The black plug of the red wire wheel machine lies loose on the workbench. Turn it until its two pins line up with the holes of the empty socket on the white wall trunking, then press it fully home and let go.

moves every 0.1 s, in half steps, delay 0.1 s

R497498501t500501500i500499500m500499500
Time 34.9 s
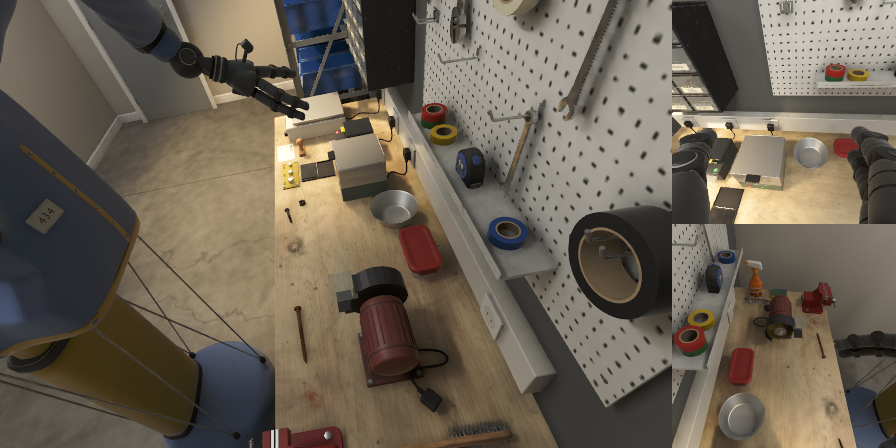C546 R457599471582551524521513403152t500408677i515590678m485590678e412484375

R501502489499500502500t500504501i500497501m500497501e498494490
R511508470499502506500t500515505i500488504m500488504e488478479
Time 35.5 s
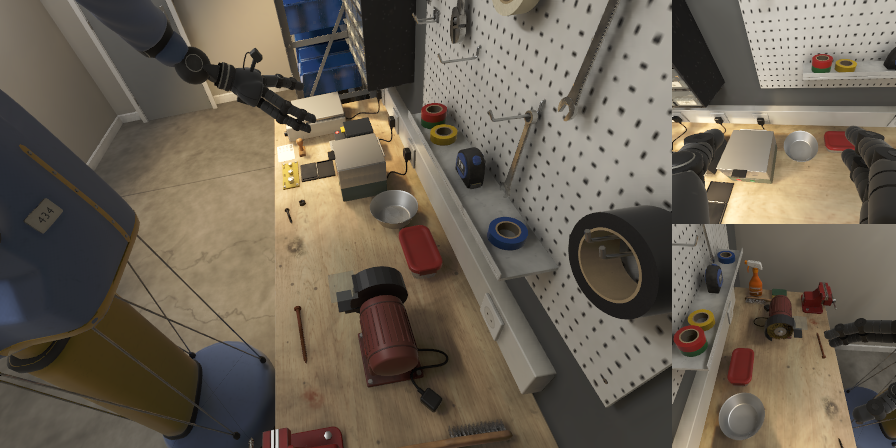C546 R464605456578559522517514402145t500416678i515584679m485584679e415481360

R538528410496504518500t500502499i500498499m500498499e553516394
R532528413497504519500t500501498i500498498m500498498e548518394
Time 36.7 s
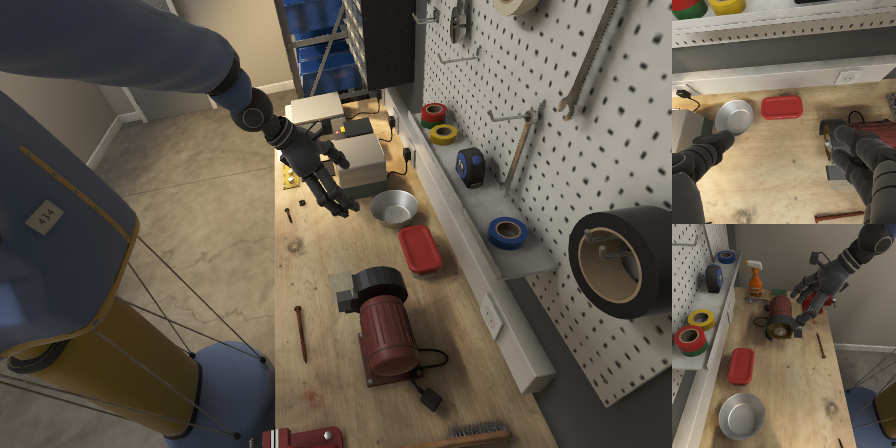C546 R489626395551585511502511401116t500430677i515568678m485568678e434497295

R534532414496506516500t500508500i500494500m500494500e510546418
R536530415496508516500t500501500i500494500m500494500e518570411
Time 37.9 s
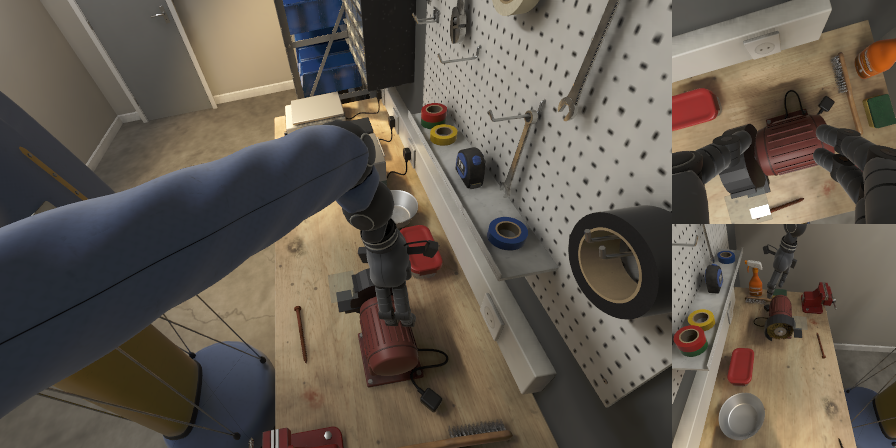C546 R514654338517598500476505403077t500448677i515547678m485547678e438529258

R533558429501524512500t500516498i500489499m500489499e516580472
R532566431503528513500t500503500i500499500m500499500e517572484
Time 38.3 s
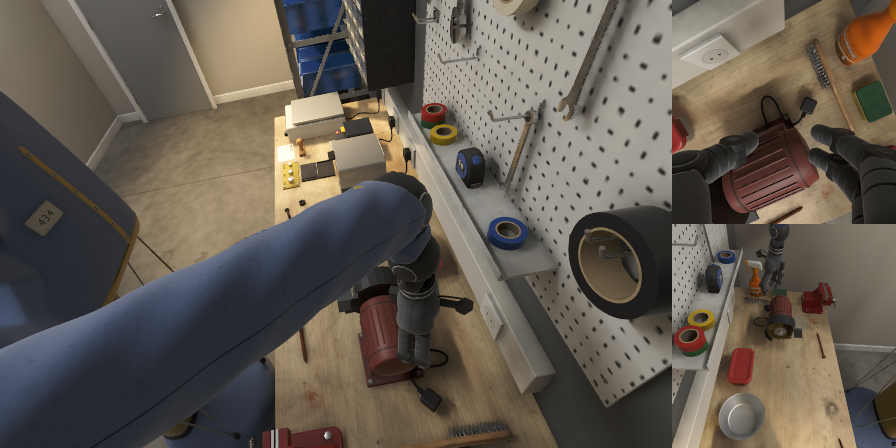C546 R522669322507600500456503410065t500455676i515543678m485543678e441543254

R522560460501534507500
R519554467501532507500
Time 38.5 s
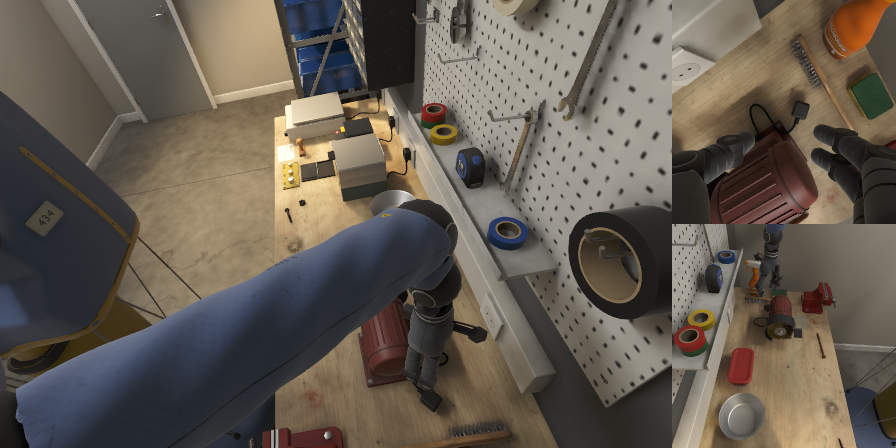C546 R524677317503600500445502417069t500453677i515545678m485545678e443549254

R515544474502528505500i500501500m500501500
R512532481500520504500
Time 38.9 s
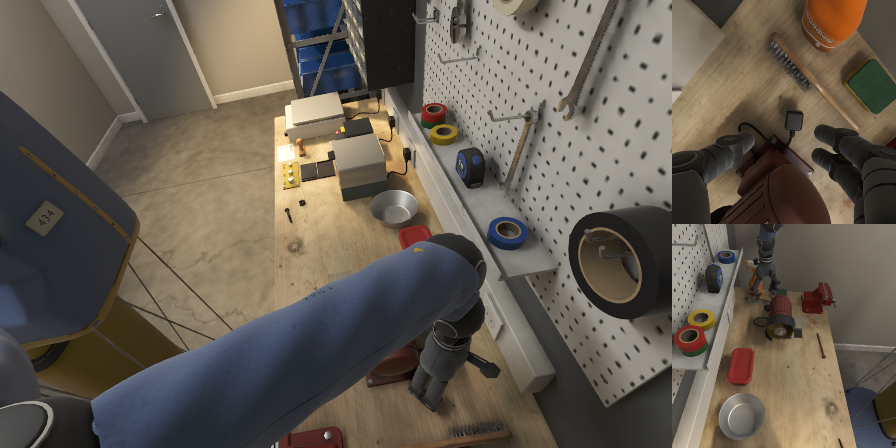C546 R528685312499600500432499427069t500453677i515545678m485545678e445555255

hold
hold
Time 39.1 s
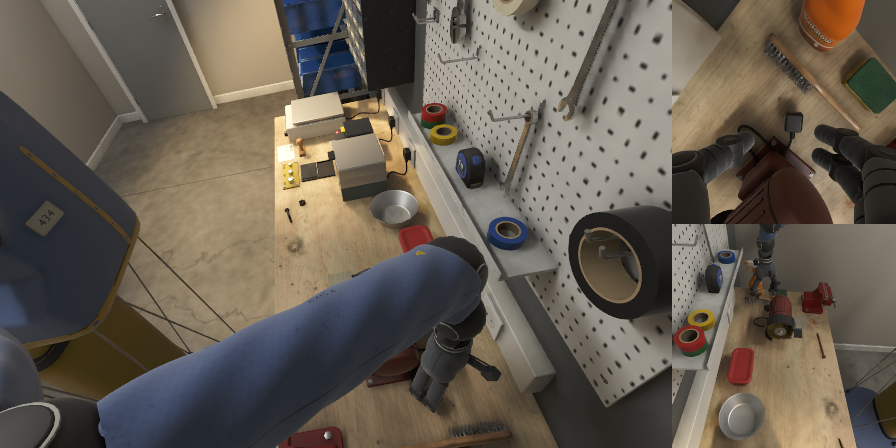C546 R527685312499600500432500427069t500453677i515545678m485545678e445555255

hold
R497498501
hold
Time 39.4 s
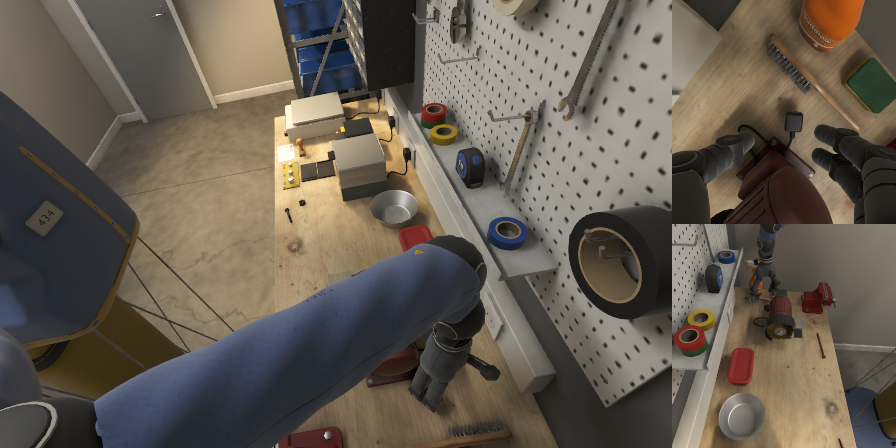C546 R527685312499600500432500427069t500453677i515545678m485545678e445556255

R495496502
R494494504
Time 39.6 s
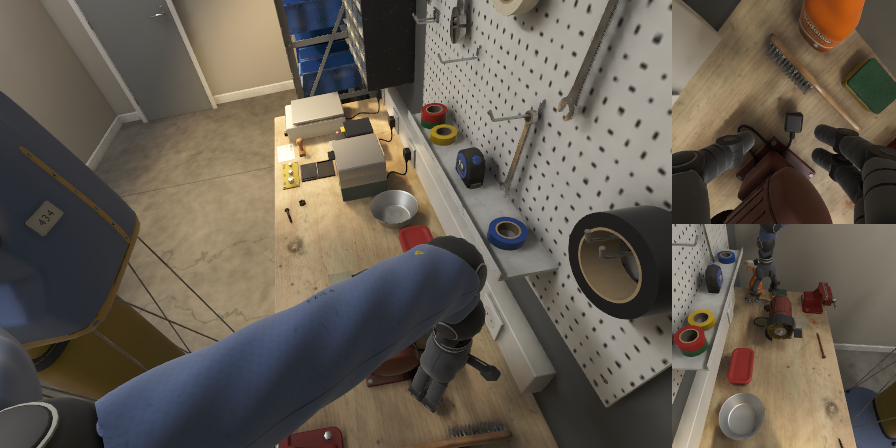C546 R527685312499600500432500427069t500453677i515545678m485545678e445555255

hold
hold
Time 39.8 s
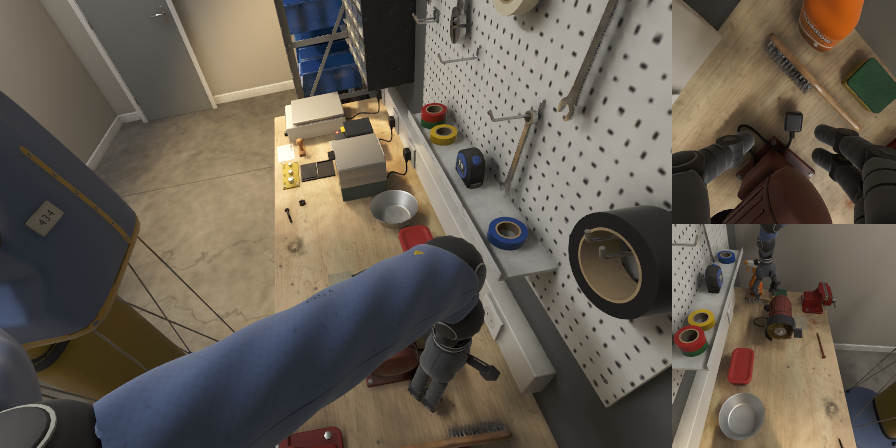C546 R527685312499600500432500427069t500453677i515545678m485545678e445555255

R497500501t500501500i500499500m500499500
R494514499t500503500i500498500m500498500
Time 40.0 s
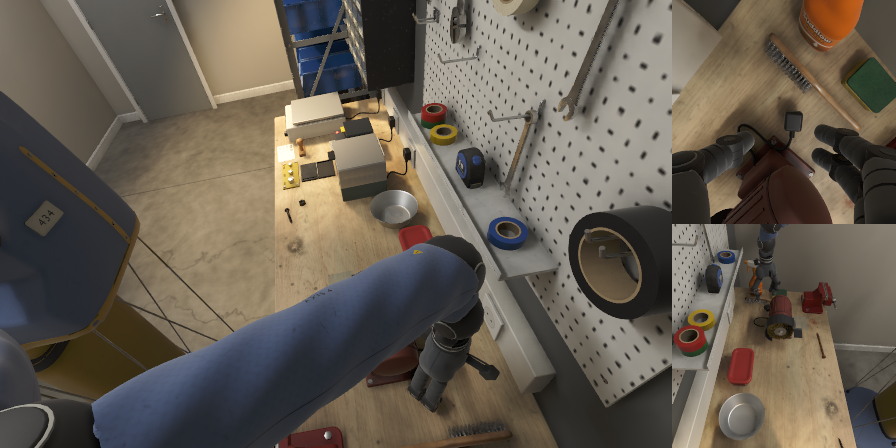C546 R527685312499600500432500427069t500453677i515545678m485545678e445555255

R488532496499500497500t500511498i500492499m500492499
R486550493496500496500t500505500i500495500m500495500
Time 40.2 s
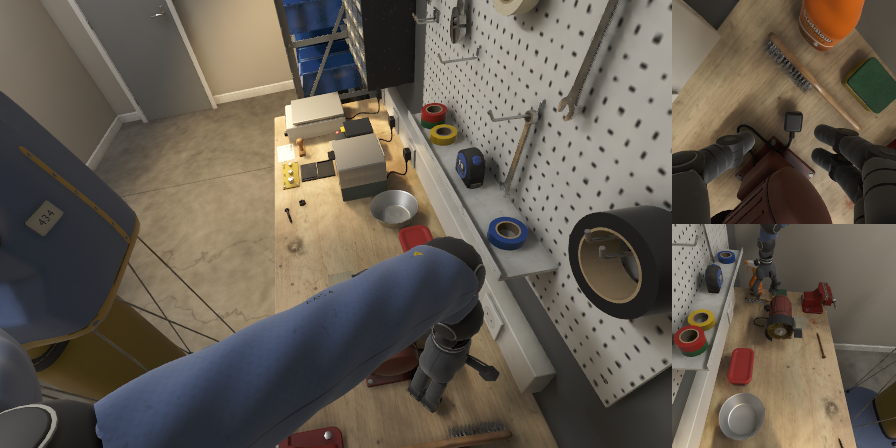C546 R527687312500600500432500427067t500455677i515544678m485544678e445558254

R485556490496500496500t500504500
R486550493497500496500t500514498i500489499m500489499e504530500
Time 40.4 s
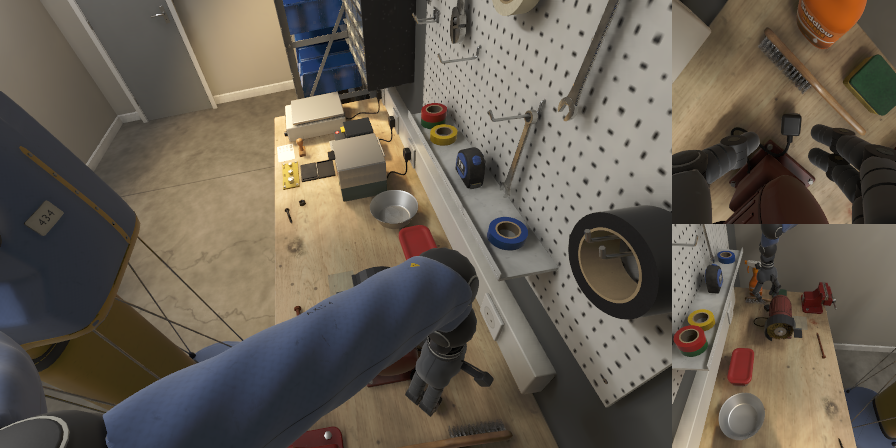C546 R525694310501600498432499427057t500460676i515540677m485540677e445561254

R488538496497500496500t500504500i500497500m500497500e504520502
R493516501t500515497i500487498m500487498
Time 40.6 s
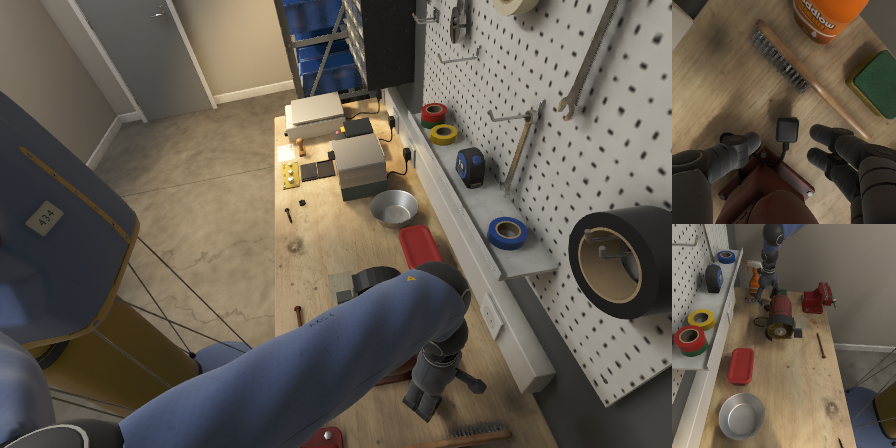C546 R524699309502600497432499427046t500467675i515535677m485535677e445562254

Rt500493502i500503501m500503501
hold
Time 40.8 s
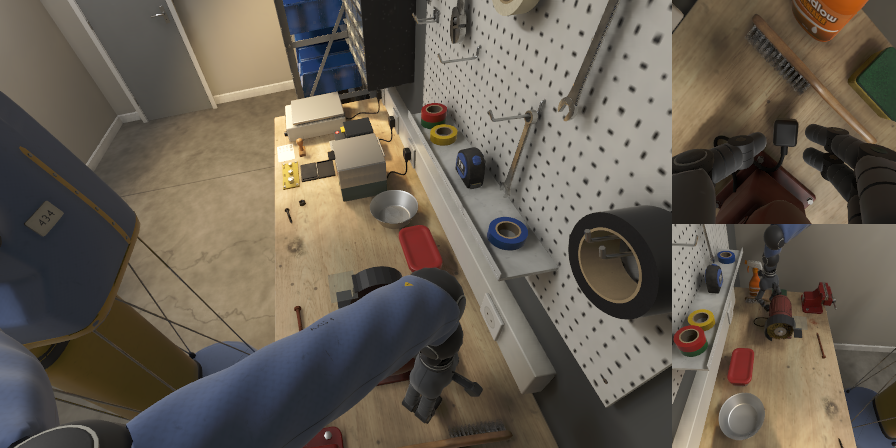C546 R524701309503600497432500427037t500471675i515531677m485531677e445563254

hold
R497498501t500496500
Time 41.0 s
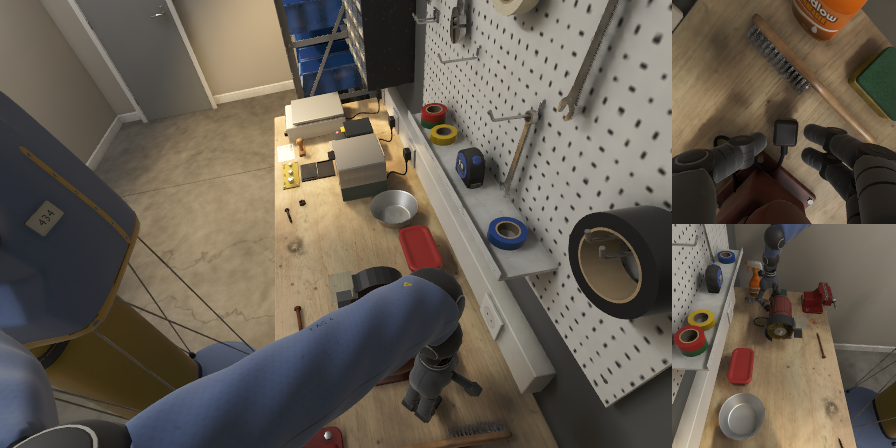C546 R524701309503600497432500427049t500463677i515535678m485535678e445563253

R497504501501502498500t500501500i500499500m500499500
R496514498t500501500i500499500m500499500
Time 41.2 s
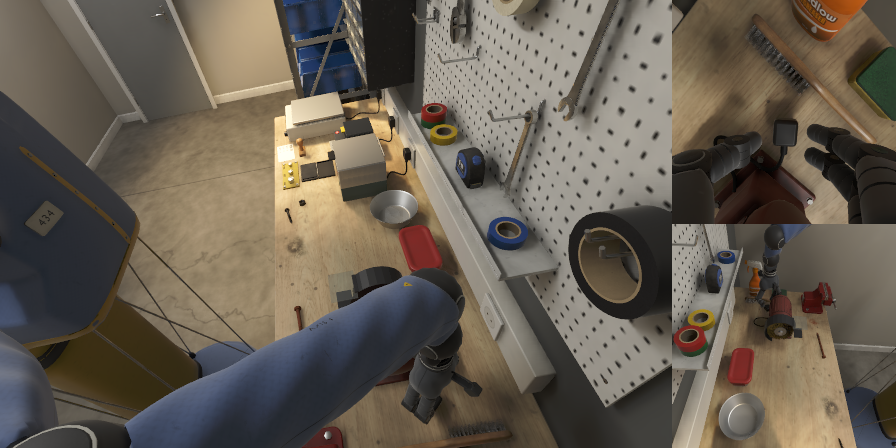C546 R524701309503600497432500427052t500462677i515536678m485536678e445563253

R496522496503500499500t500503500i500498500m500498500
R498526499t500512497i500491498m500491498
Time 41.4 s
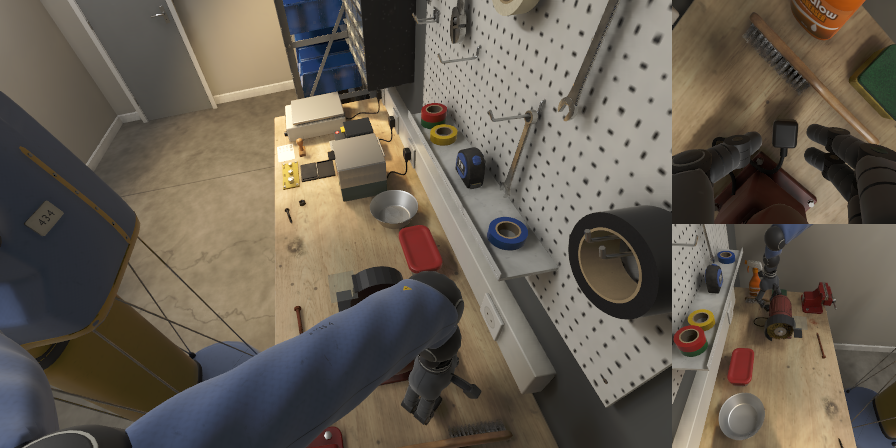C546 R523704309503600497431500428050t500463677i515536678m485536678e445565252

R499524502t500503500i500498500m500498500
R499522502t500511497i500491498m500491498
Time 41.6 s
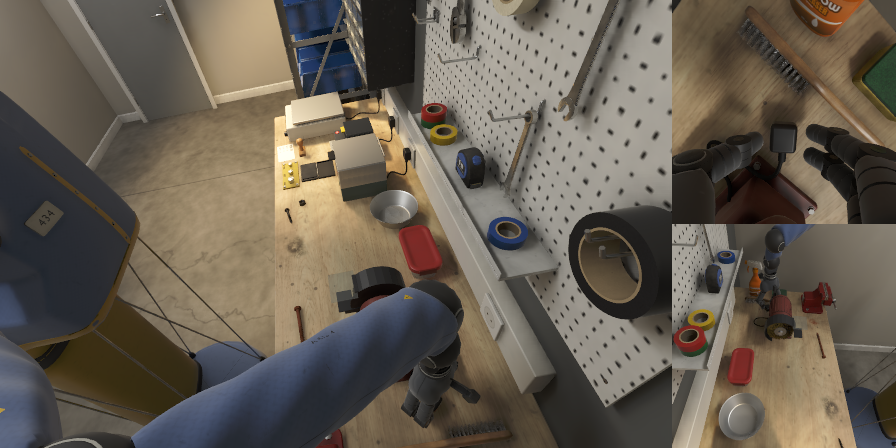C546 R524707308503600498431501427040t500469676i515531677m485531677e445567253

R497516501t500497501i500501501m500501501
hold
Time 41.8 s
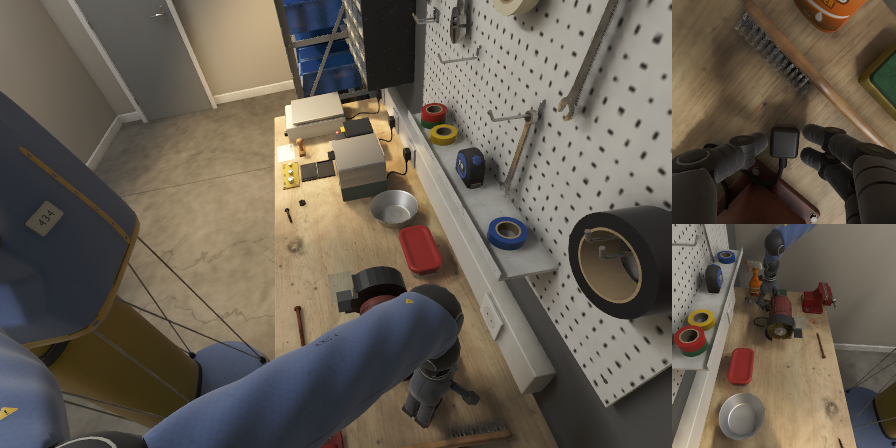C546 R524710308503600498431501427035t500472675i515529677m485529677e446569253

Rt500493502i500504501m500504501
Rt500497501
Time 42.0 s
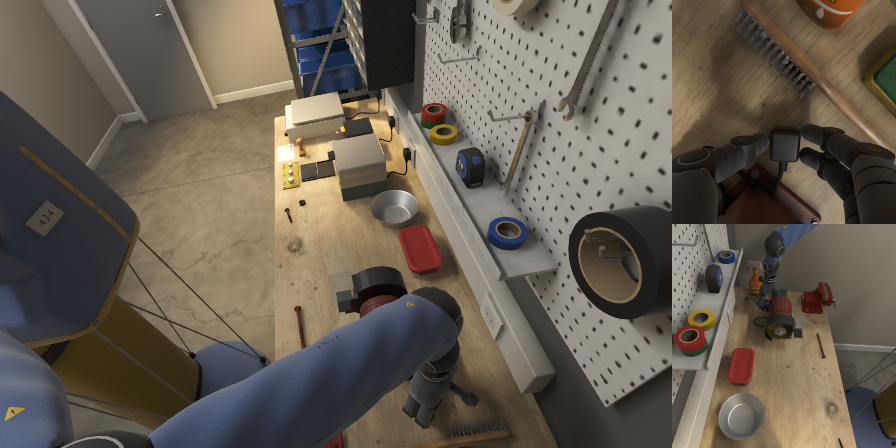C546 R524710308503600498431501427040t500468676i515531678m485531678e446569253

Ri500501500m500501500
hold
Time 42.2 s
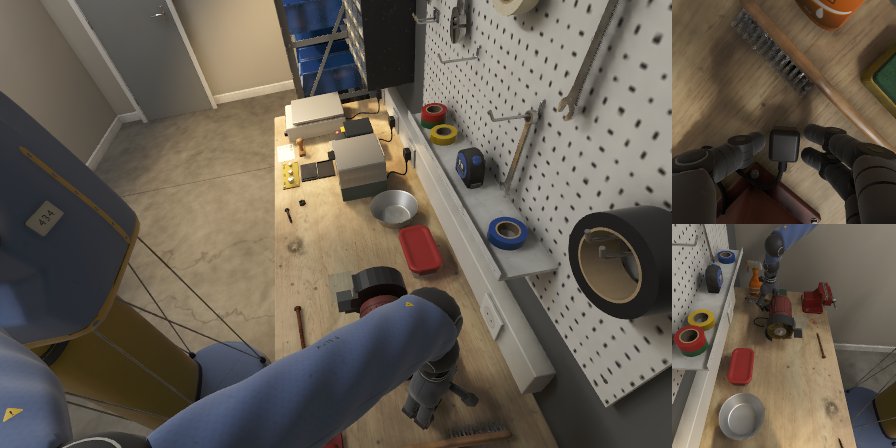C546 R524710308504600498431501427044t500466677i515532678m485532678e446569253

hold
R498494504
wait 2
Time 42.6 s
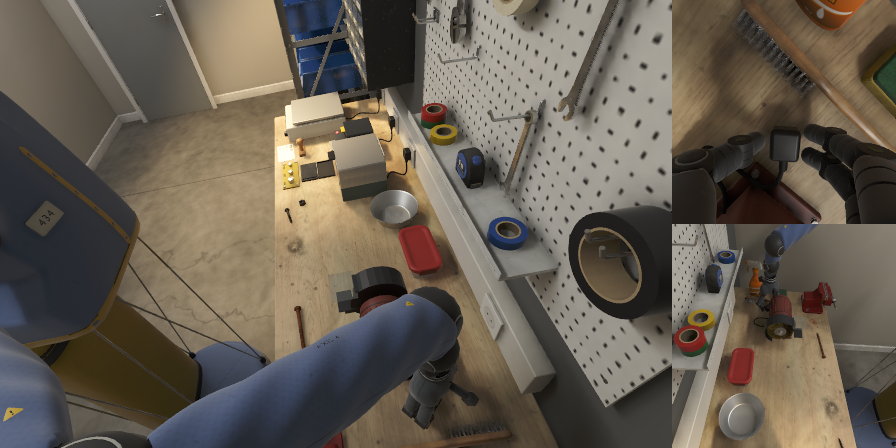C546 R524710309504600498431501427044t500466677i515532678m485532678e446568253

hold
Rt500509500i500492500m500492500
Rt500503499i500498500m500498500
Rt500512496i500491498m500491498
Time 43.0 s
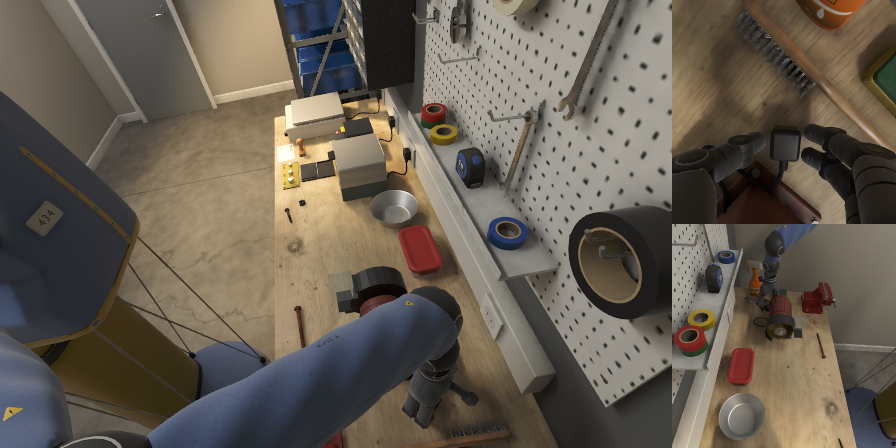C546 R524710308504600498431501427036t500470677i515529678m485529678e446568253

Rt500505500i500495500m500495500
Rt500499500i500500501m500500501
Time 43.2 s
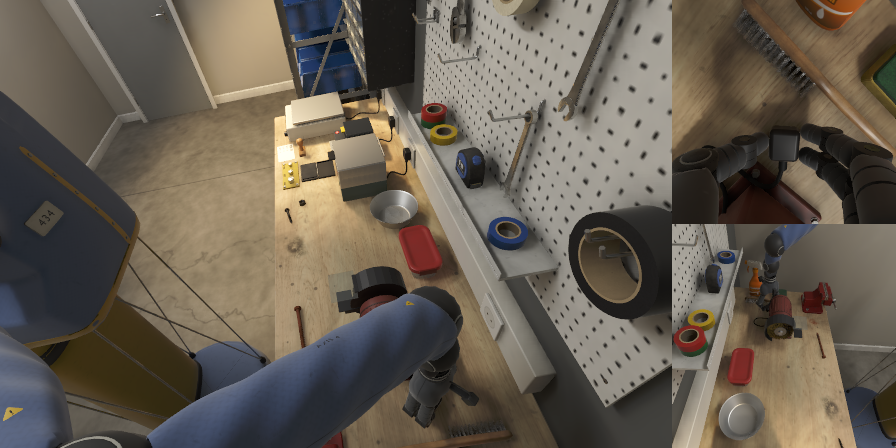C546 R524710308504600498431501427032t500473675i515528678m485528678e446568253

Rt500509497i500492498m500492498
Rt500521491i500484494m500484494
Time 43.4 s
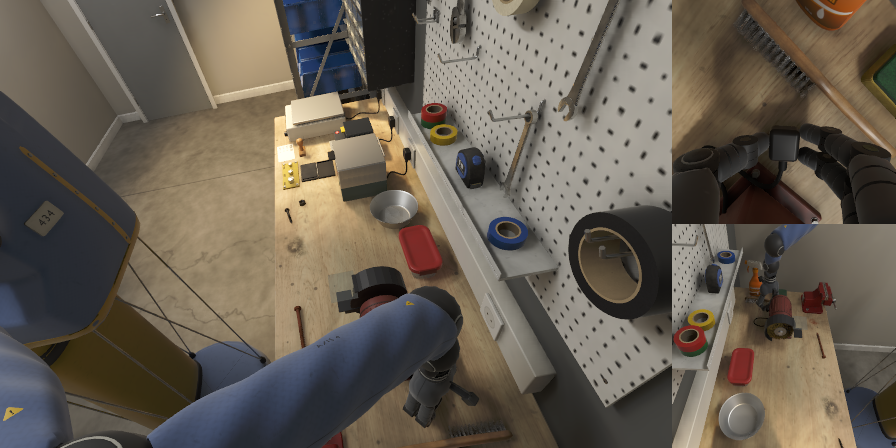C546 R524710309504600498431501427034t500471676i515528678m485528678e446568253

R499498502t500527489i500479492m500478492
hold
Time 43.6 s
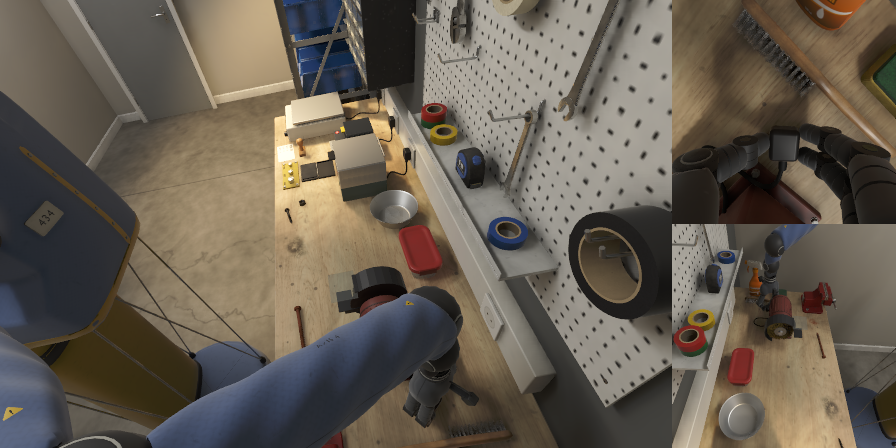C546 R524710308504600498431501427030t500473675i515526677m485526678e446569253

Rt500526490i500479493
hold
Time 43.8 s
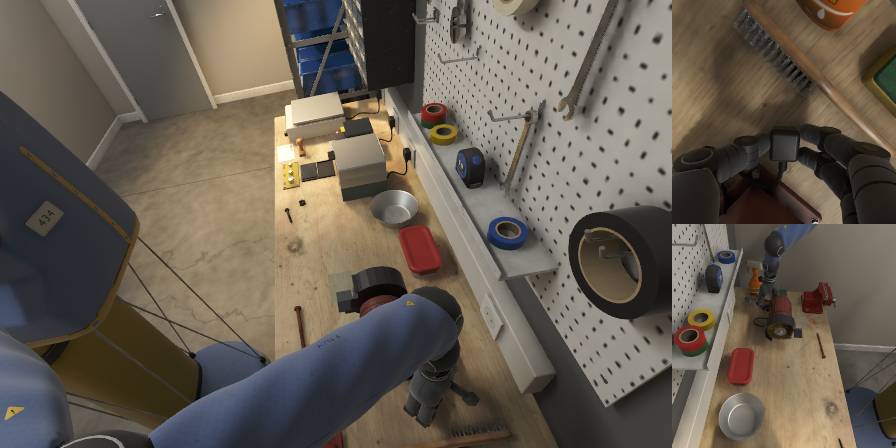C546 R524710309504600498431501427029t500474675i515526677m485526678e446569253

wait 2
R498476504
R502456505500496496500t500524490i500480493m500480493
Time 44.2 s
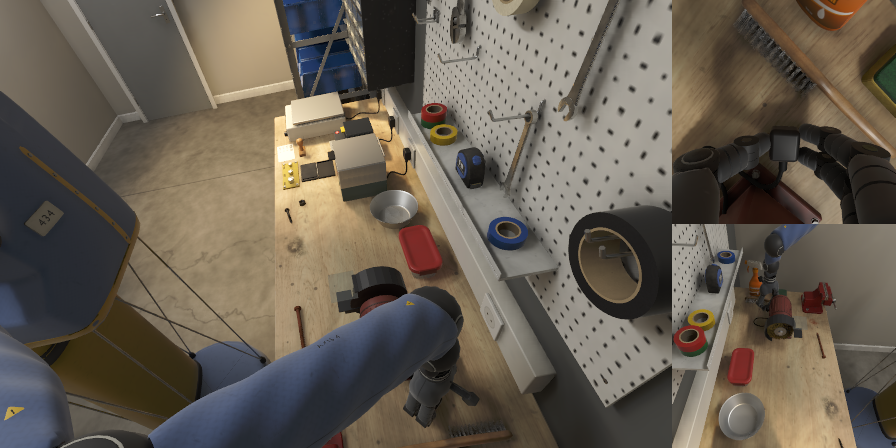C546 R524708309504600498431501427029t500474675i515526677m485526678e445568253

R516446517498484486500
R526448529498472477500t500523492i500481494m500481494
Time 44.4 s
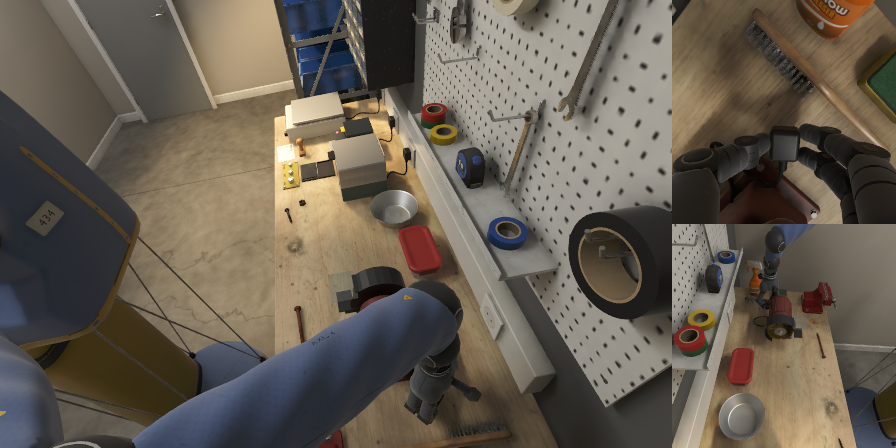C546 R526703310509600498436504424030t500474675i515526677m485526678e444564251

R536448540497464470500t500522492e487492480
R538448546497464465500i500482494e486502475
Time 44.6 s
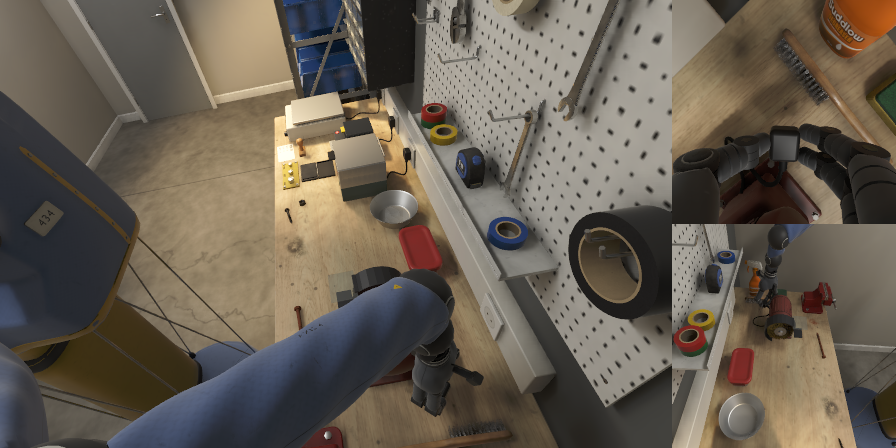C546 R530697314520598499447510416030t500474676i515526678m485526678e443562249

R537448552495464464500m500482494
R535448555494466463500
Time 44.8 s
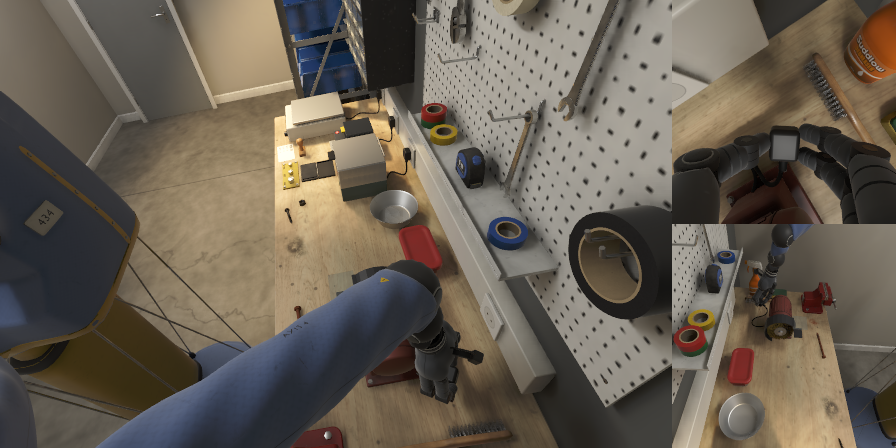C546 R535692319533594501461514409030t500474676i515526678m485526678e442561248

R533448559492468462500
R532450561491470464500
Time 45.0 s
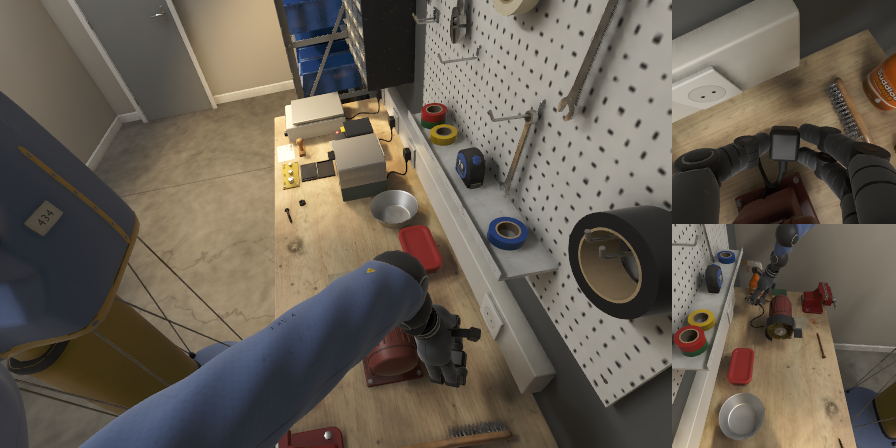C546 R540686326546589502475515404030t500474676i515526678m485526678e441559248

R534452562489470463500
R537454561487472462500e503522499
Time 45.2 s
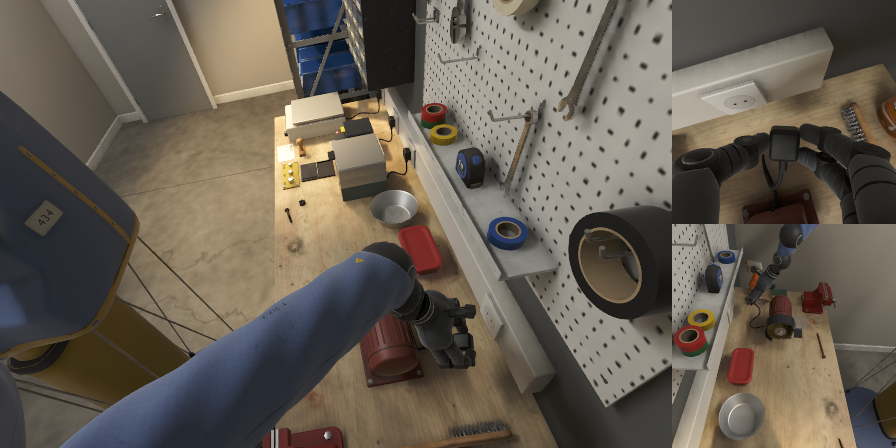C546 R544681332557582504488513402030t500474676i515526678m485526678e442557249

R539458560486474462500e507530504
R543462557485476463500e513518518
